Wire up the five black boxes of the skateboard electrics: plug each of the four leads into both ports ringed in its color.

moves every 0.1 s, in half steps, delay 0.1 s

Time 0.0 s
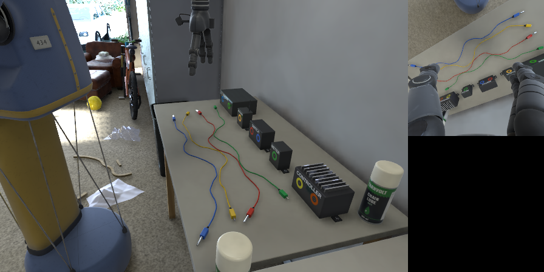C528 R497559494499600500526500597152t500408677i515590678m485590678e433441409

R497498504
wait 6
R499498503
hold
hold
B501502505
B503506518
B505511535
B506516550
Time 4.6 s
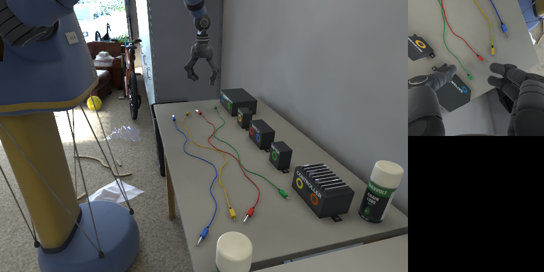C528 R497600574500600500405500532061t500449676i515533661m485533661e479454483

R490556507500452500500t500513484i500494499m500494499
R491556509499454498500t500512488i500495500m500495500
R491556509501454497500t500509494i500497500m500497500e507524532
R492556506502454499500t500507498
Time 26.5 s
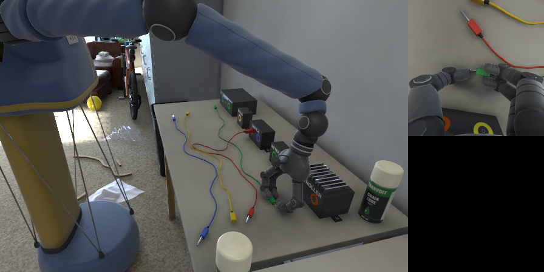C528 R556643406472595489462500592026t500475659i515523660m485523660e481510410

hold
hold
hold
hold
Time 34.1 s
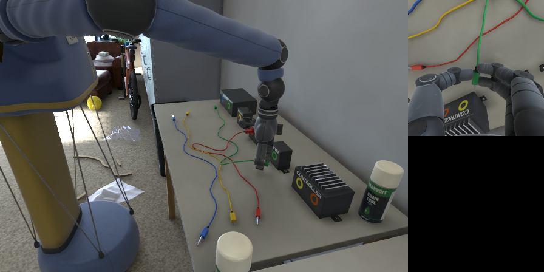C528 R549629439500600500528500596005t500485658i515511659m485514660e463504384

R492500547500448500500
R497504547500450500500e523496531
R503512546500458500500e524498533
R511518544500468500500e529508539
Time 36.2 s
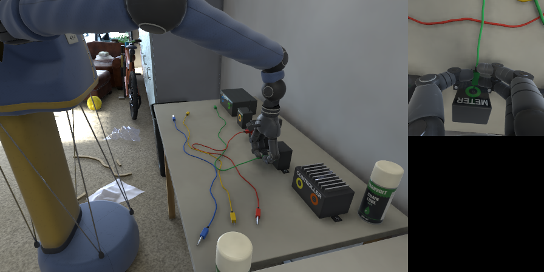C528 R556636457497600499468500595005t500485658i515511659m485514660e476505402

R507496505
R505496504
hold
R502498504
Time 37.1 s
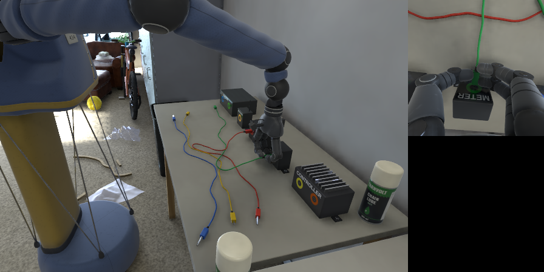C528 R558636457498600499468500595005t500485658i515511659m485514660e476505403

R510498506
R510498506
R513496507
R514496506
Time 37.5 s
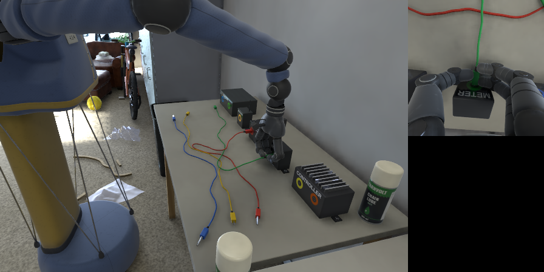C528 R560636458498600499468500595005t500484658i515511659m485513660e477505405

R515498508
R517498507501500497500
R521498510
R525498510
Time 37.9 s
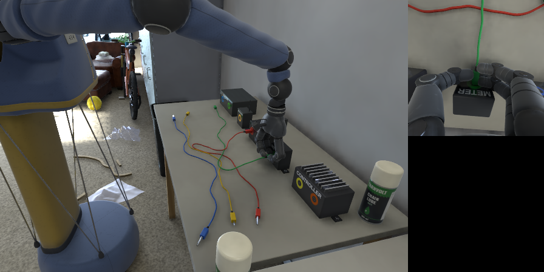C528 R560636458499600500468500595005t500485658i515511659m485514660e478506405

R528496511
R501500502
R499498503
hold
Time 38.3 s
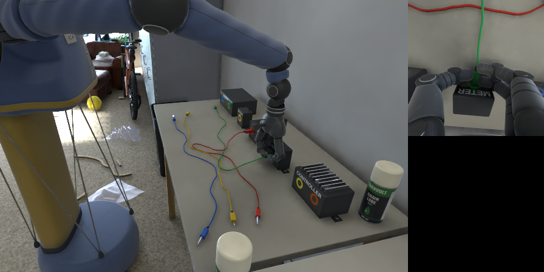C528 R560636458499600500467500595004t500485658i515510658m485513659e477506404

hold
hold
hold
R500496504
R496496502
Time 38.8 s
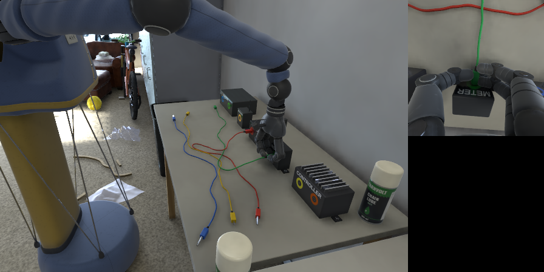C528 R560636458499600500468500595005t500485658i515510658m485513660e477506404

hold
hold
R499496503
R502496504
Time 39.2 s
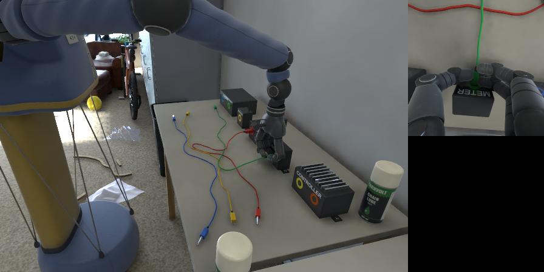C528 R560636458499600500468500595005t500485658i515510658m485513660e477506404

hold
hold
R502496504t500515491i500489495m500487493
Rt500505496i500499499m500496497
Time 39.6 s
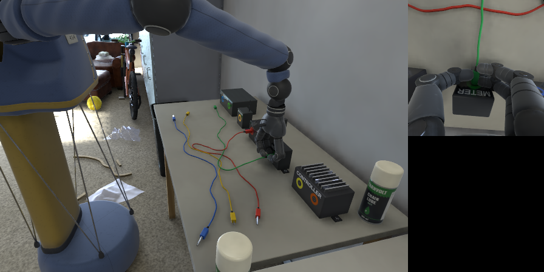C528 R560636458499600500468500595005t500485658i515510658m485513660e477506404

Rt500494499i500509501m500507499
Rt500490501i500513502m500510500
R499496503t500490501i500514502m500511500
R495494503t500494501i500508501m500510501
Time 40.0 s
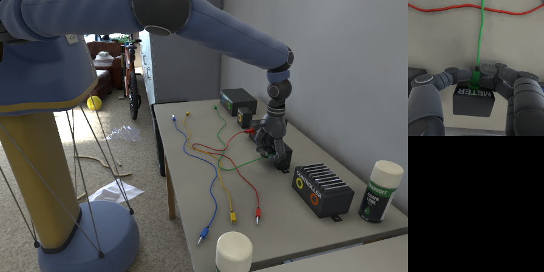C528 R560636458499600500468500595022t500476658i515522660m485519659e477506404

R492490502t500498500i500502500m500509501
R490484498500502500500m500506501
R482474487499508498500t500501500m500502501
R475468472499516498500m500497500
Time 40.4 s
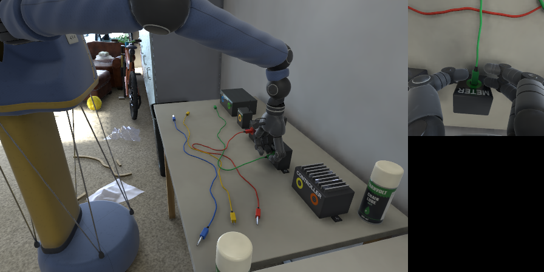C528 R559634457499600500470500595029t500474658i515524660m485528660e475504401

R467466458501528497500
R465470448502540499500
R469478444500550500500m500498500e469504453
R477488447500554500500e474508462
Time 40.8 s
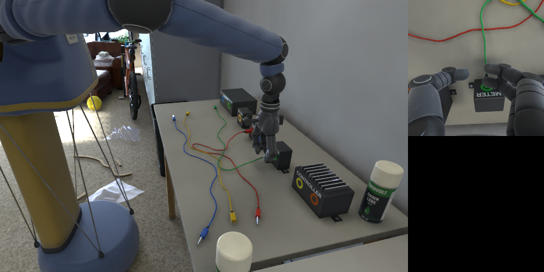C528 R552628447501600500497500600027t500475658i515524660m485524660e467503389

R484496450500556500500e476512465
R485500454501558502500
R488500454501558502500
R487502453498558501500
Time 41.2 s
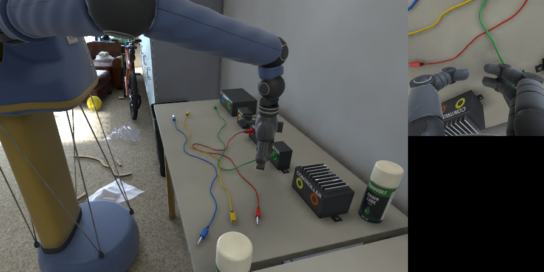C528 R550628438500600501534499594026t500475658i515524660m485524660e463505383

R487502453498558501500
R487500453500558500500e481518476
R487502453500558500500e477512473
R486500455499558498500
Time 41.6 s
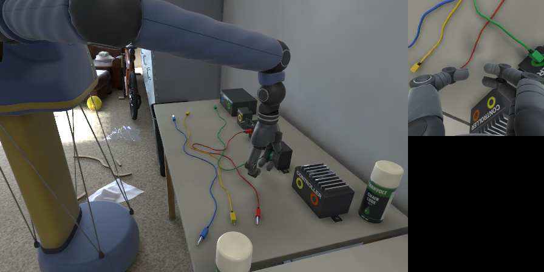C528 R547629426500600500574500567026t500475658i515524660m485524660e456509375

R488500454500558500500
R488502454500558500500e480512479
R487504453500558500500e483492484
R487502453500556500500e483494484
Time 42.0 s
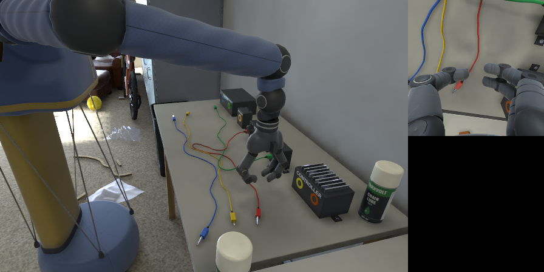C528 R544631415500600500596500530026t500475658i515524660m485524660e451509370

R488508450500554500500e481512480
R486518446498550501500e480524479
R487524448498542501500e486522485
R487528453500534500500
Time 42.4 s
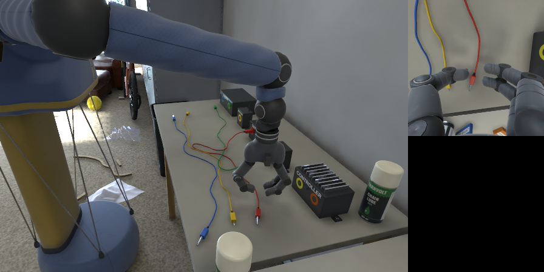C528 R542634404499600500600501493026t500475658i515524660m485524660e447512366

R490520467499524498500
R493512481499514498500
R496502493
R497498499500502500500
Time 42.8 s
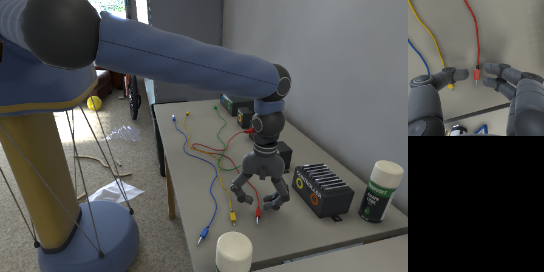C528 R541638399500600500598500481026t500475658i515524660m485524660e444514364

hold
hold
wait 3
R499506498i500499500m500499500
R500516496t500503499i500497499m500497499
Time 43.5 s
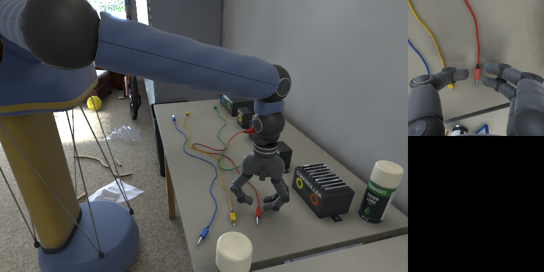C528 R541639398500600500598500481026t500475658i515524660m485523660e444515364

R500524496t500501500i500499500m500499500
R500526496t500504499i500497499m500497499
R499520498t500500501i500499500m500499500
R498510501i500500501m500500501
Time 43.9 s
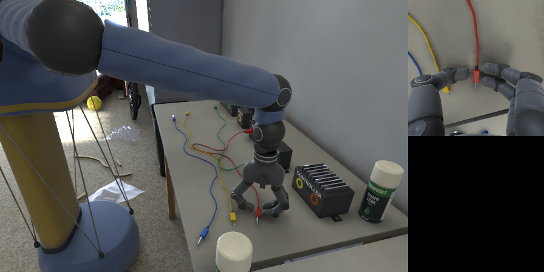C528 R541645397500600500598501481021t500478658i515521659m485521659e445518365

Ri500501501m500501501
R496498502
hold
Rt500499500m500501500
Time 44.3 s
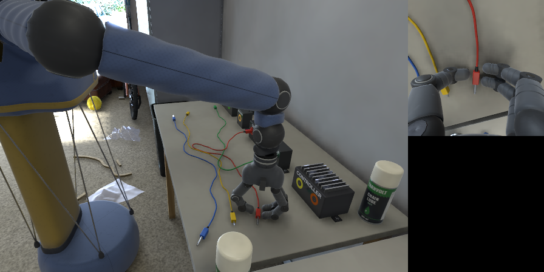C528 R541645397500600500598500481022t500477659i515522660m485521660e445518364

Rt500504500i500496500m500496500
R498498501t500505500i500495500m500495500
hold
Rt500503500i500495500m500495500
Rt500503500i500495500m500495500
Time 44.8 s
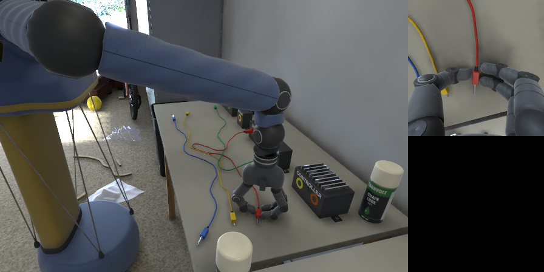C528 R541645397500600500598500481013t500482658i515517660m485517660e445518364

Ri500495500
Rt500498500i500495500m500501500
Rt500499500i500499500m500499500
Rt500507496i500495497m500494497
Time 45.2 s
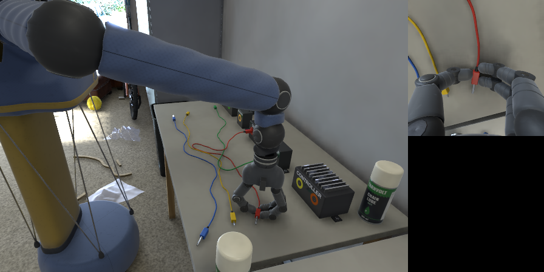C528 R541645397500600500598500481009t500482658i515512660m485515660e445518365

Rt500514492i500491494m500488494
Rt500518489i500487492m500485492
Rt500517490
hold
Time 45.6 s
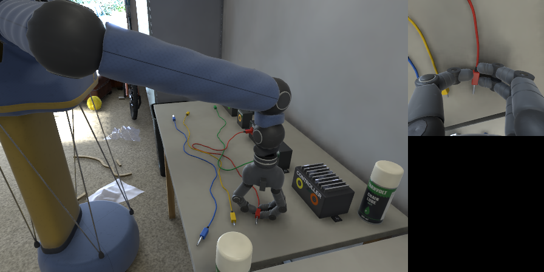C528 R541645397500600500598500481005t500484657i515511659m485514659e445518364

Ri500487493
Rm500485492
hold
R498492501
R498484501500498500500
R501470502500492500500
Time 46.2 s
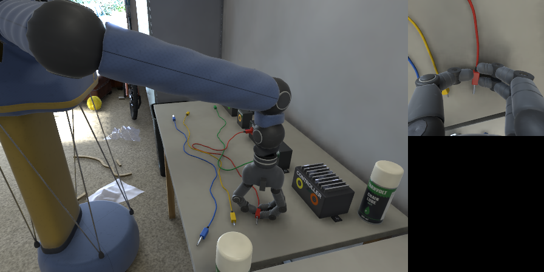C528 R541645397500600500598500481005t500485658i515511659m485514659e445517364

R504460503500484500500e505478504
R508452503500472500500
R512446501498462501500
R516448501498454501500
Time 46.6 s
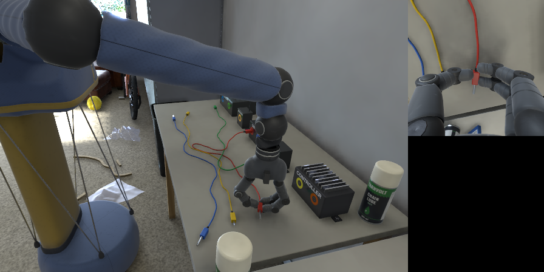C528 R542638397500600500600500493005t500485658i515511659m485514659e445513365

R516458501500448500500
R516470501500446500500
R514482502498446501500e518486518
R514490502498446501500e523486522
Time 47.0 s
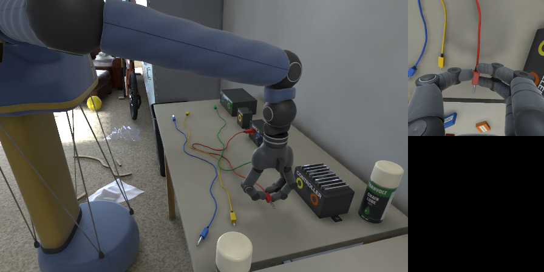C528 R547629397500600500594500534005t500485658i515511659m485514659e448508367

R514494502500446500500e518492518
R513498503500446500500e518498518
R512498501499446498500e518494518
R512498501499446498500
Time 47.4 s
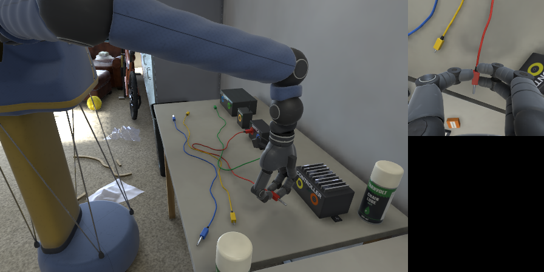C528 R550629397500600500573500568005t500485658i515511659m485514659e451505370

R514496502499446498500
R514496502500446500500
R513496503500446500500
R512498501500444500500e521492523
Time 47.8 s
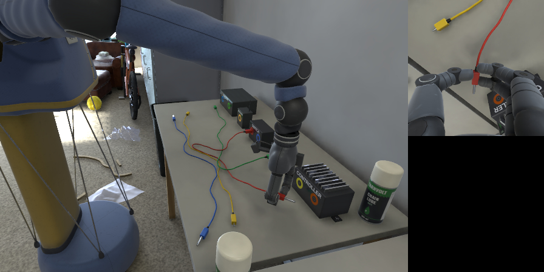C528 R553629397500600500540500592005t500485658i515511659m485514659e454503373

R512498501499446498500e519500520
R514498502499448498500e516516514
R514502502500448500500e521520519
R520508503500452500500e528512528
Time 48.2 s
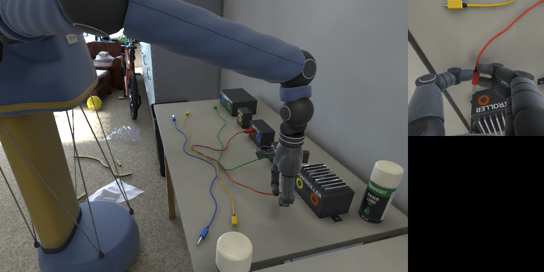C528 R557630396500600500501500600005t500485658i515511659m485514659e456504376

R525512505499460498500e532520531
R526518507497470499500e531536529
R525522505499478498500
R521518505500486500500
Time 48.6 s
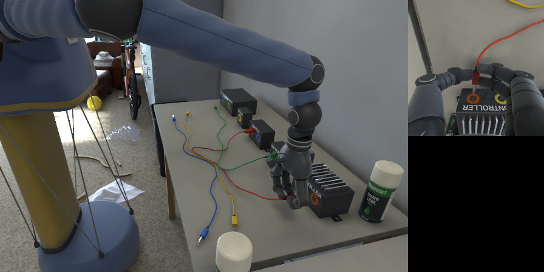C528 R562633397500600500475500597005t500485658i515511659m485514659e460506380

R512510505500492500500
hold
R498496501
R498494501499500498500
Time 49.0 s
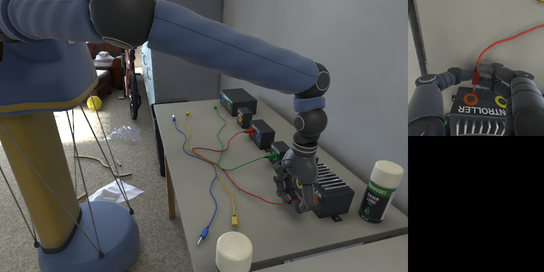C528 R565636398500600500469500595005t500485658i515511659m485514659e463509383

R498496501
hold
hold
hold
R503496501499500503500
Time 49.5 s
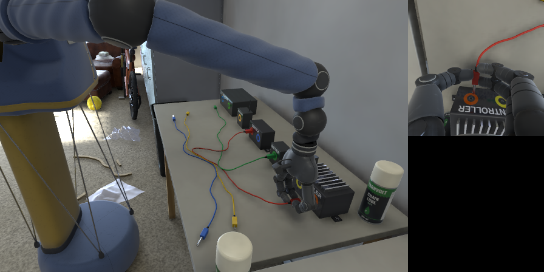C528 R565636397500600500468500595005t500485658i515511659m485514659e463509383

R509496500499500507500
R513496503499500507500
R513496504498500505500
R511494503
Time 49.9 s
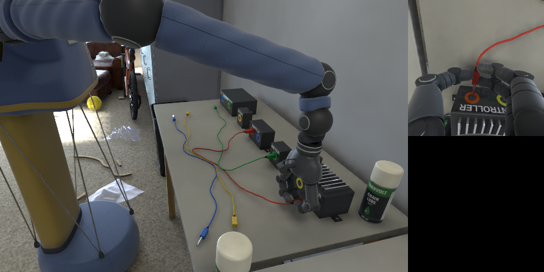C528 R568636397496600500469499595005t500485658i515511659m485514659e468510389

R506494504
R504496503
R504496503
hold
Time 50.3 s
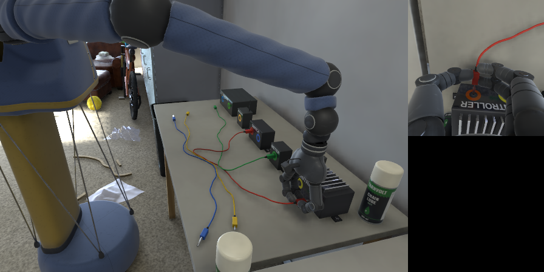C528 R569636397495600499469499595005t500485658i515511659m485514659e470510392

hold
hold
R500496504
R505496504
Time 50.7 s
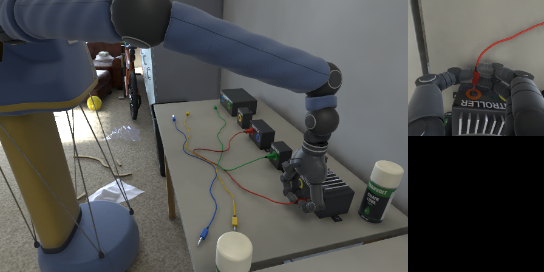C528 R570636397496600499469499595005t500485658i515511659m485514659e470510392

R507496505
R507496505499500498500
R507496505
R509496504
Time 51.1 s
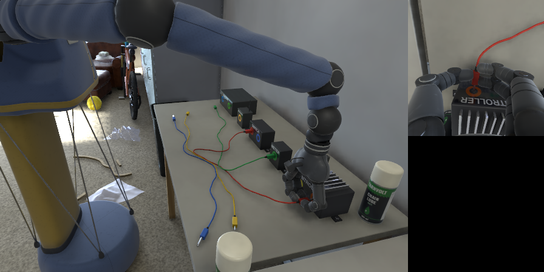C528 R572636398496600499469500595005t500485658i515511659m485514659e471511393

R510496506
R511498508
R511496508
R510496506
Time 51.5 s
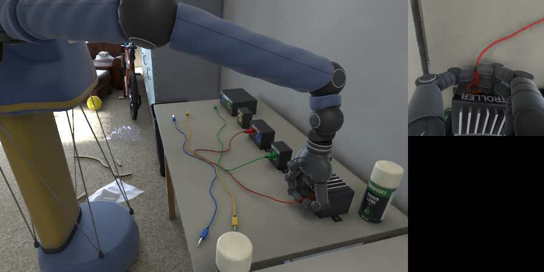C528 R574636399496600499469500595005t500485658i515511659m485514659e473511396

R513496507
R515496508
R515496508499500498500
R513496509501498497500
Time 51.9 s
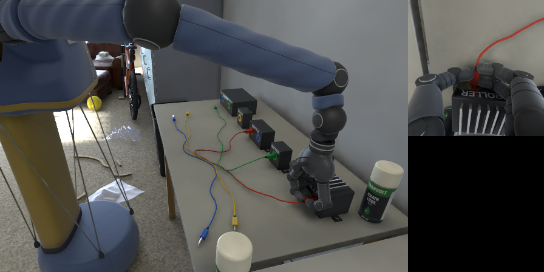C528 R576636399496600499469500595005t500485658i515511659m485514659e474512398

R515496508501496497500
R518496509
R522496511499498498500
R526496511
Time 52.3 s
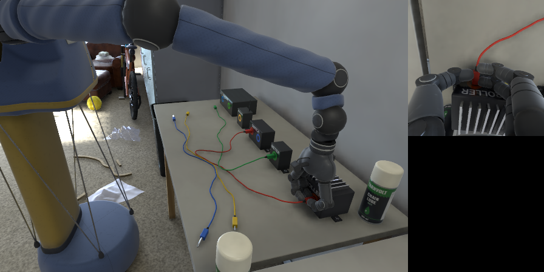C528 R576636399498600499467500594005t500485658i515511659m485514659e474513398

R499498503500500500500
hold
hold
hold
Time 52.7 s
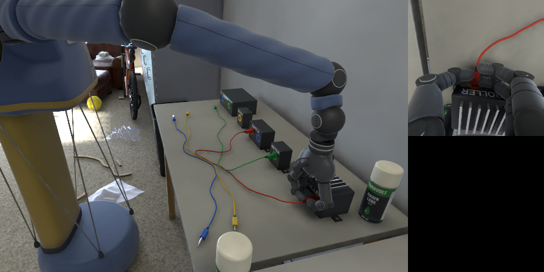C528 R576636399498600499466500594005t500485658i515511659m485514659e473512396

R504496507
hold
hold
R498496505
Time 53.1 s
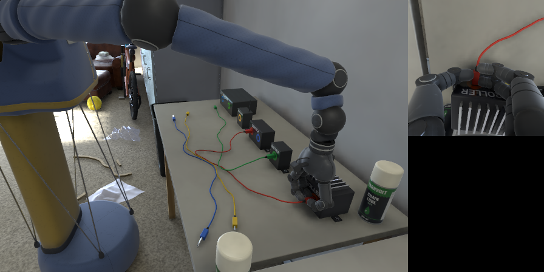C528 R576636399499600499466500594005t500485658i515511659m485514659e473512396

R495496503500500500500
R495496503
hold
hold
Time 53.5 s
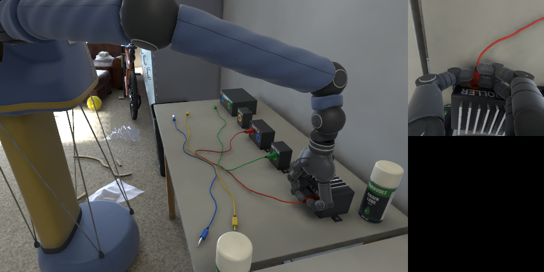C528 R576636399499600499467500594005t500485658i515511659m485514659e473512396

hold
R498496505
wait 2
R500496504t500515490i500489494m500486493
Rt500505496i500498498m500496497
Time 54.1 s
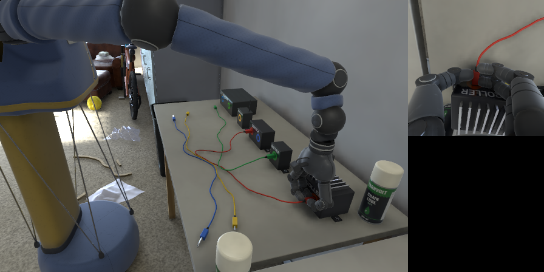C528 R576636399498600499467500594005t500485658i515511659m485514659e473512396

Rt500494501i500509501m500506500
Rt500490502i500512501m500510500
R496496502t500489502i500513502m500511501
R492494502t500494500i500507501m500510501
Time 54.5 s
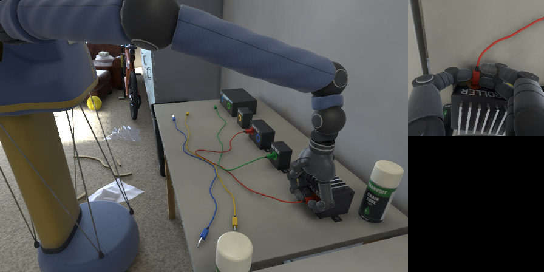C528 R576636399499600499466500594022t500476659i515522660m485520659e473512396

R489490501i500502500m500508501
R488484499500502500500t500501499m500504501
R480476497501508497500m500499500
R468468494501516497500m500497500
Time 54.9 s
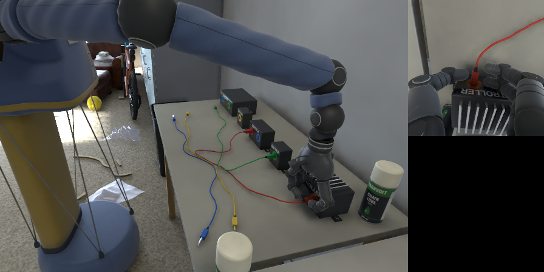C528 R575634399499600500467500595029t500474658i515524660m485527660e472511394

R454464490501528497500
R446466491500540500500m500498500
R444478492500548500500
R450488494501552502500
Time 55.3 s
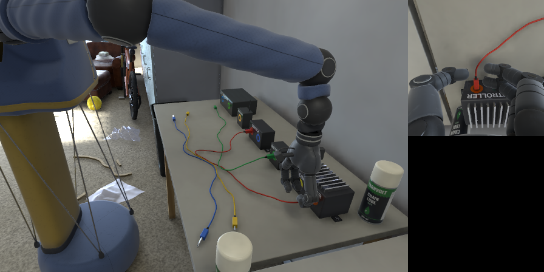C528 R564628397501600499495501600027t500475658i515524660m485524660e460508380

R453496492501554502500e473508469
R457500495501554502500
R457500495500554500500
R457502495500552500500
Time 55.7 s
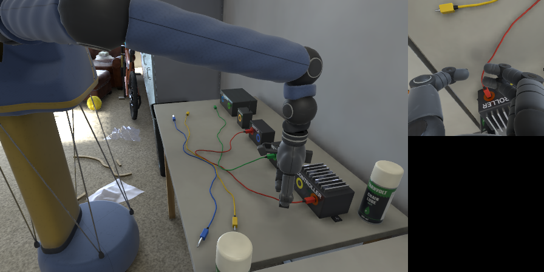C528 R556628396500600500530500595026t500475658i515524660m485524660e455508374

R458502492502554499500
R459502494503554501500
R456502493501554502500
R456502493500554500500e476498479
